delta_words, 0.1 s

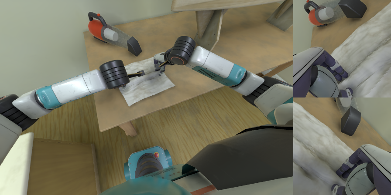R 65 430 390, 0 100 0, -42 0 91, 20, tips 15 26 122, 21 58 122, 4 63 123, -12 55 120, -28 55 107. L -125 430 300, 0 100 0, 43 0 -91, 22, tips 14 -24 123, 21 -58 122, 4 -63 123, -12 -56 120, -27 -61 107. Camera 446, 0 89 46, 100 0 0

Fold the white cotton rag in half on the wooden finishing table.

R down 4 tipaway 0 close 3t500500499i500498500m500495500r500494499l500498500 L left 1 down 4 away 1 tipaway 0 close 11t501492499i500502499m500505500r500506500l500502500
